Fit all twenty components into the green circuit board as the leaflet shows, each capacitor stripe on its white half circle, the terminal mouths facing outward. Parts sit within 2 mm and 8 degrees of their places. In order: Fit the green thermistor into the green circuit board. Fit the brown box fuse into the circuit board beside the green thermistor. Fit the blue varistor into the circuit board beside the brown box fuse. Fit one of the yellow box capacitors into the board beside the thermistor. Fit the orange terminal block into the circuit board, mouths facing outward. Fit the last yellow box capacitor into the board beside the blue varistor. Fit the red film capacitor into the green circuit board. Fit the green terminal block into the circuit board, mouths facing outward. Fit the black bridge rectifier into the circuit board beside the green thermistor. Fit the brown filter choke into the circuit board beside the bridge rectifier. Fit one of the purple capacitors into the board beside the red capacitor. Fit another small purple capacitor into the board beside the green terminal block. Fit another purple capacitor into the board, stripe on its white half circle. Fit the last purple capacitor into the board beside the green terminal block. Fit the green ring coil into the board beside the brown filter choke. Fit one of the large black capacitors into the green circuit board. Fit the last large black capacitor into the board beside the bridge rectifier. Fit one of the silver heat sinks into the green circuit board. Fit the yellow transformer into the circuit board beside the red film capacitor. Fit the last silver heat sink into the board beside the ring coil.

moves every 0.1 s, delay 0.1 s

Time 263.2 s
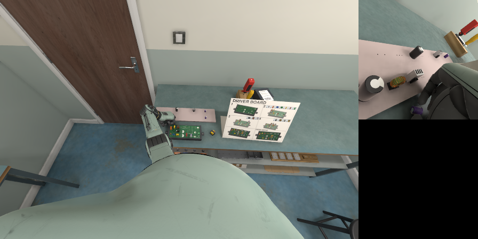C558 R481734388511598486587498550010t522535629i523577630m508552590r487549580e479642305

hold
R500502500
R500501500
Ri500501501
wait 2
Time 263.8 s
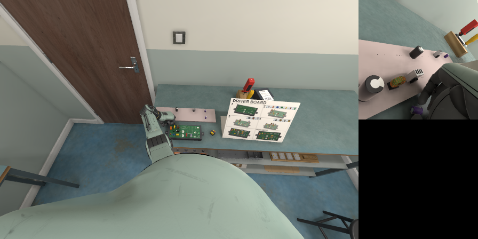C558 R481734388511598486587498550010t522535629i523577631m508552590r487549580e479643304

R500501500t500503500i500498500
Rt500502499i500498499m500500499r500500499
Rt501504498i501495498m500500496r500500497
Rt501504498i501495498r500500496
R500500500t500503499m500500496
